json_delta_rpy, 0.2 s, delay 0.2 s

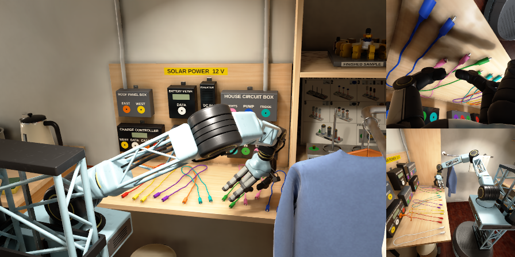R 581 -447 54, 18 26 -95, -71 71 6, 18, tips 0 -22 157, 30 125 157, 0 20 160, -30 121 160. Base. Camera -755 -720 836, 87 34 -35, 35 -94 -5

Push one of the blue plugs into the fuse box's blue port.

{"arm": {"position": {"x": -0.6, "y": -3.5, "z": -1.5}, "rotation": {"roll": -1.3, "pitch": 1.3, "yaw": 0.0}, "thumb": {"thumb_x": 0.0, "thumb_y": -1.2, "thumb_z": 0.0}}}
